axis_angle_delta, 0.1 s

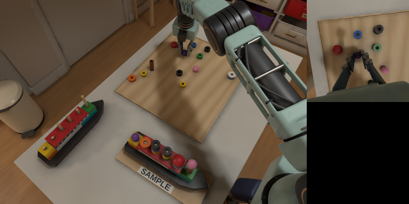R 586 -459 34, 4 -19 -98, -98 -22 0, 25. Base. Camera 218 230 767, 35 -42 -83, -79 -61 -2

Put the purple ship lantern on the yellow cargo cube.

position: 0.0 0.0 0.4; gripper: 1.2
